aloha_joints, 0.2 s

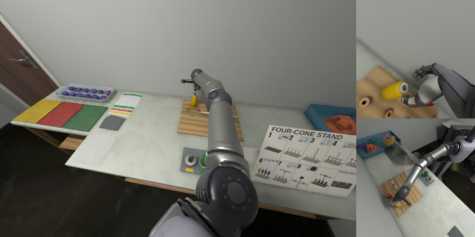R joints 102 59 44 33 98 47 -135, 513 -651 143, 0 0 -100, 42 -91 0, 50, tips 12 8 104, 20 71 106, 6 71 105, -8 34 55. Torso joints 766. Base. Head -45 49. Camera 106 -59 656, 46 -47 -75, -71 -70 0
[1.778, 1.033, 0.762, 0.574, 1.714, 0.823, -2.361, 0.63, 0.012, 0.008, 0.104, 0.020, 0.071, 0.106, 0.006, 0.071, 0.105, -0.008, 0.034, 0.055, 0.766, 0.000, 0.000, 0.000, -0.791, 0.849]

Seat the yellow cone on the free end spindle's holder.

[1.711, 1.015, 0.779, 0.544, 1.746, 0.793, -2.349, 0.63, 0.012, 0.008, 0.104, 0.020, 0.071, 0.106, 0.006, 0.071, 0.105, -0.008, 0.034, 0.055, 0.766, 0.000, 0.000, 0.000, -0.790, 0.849]
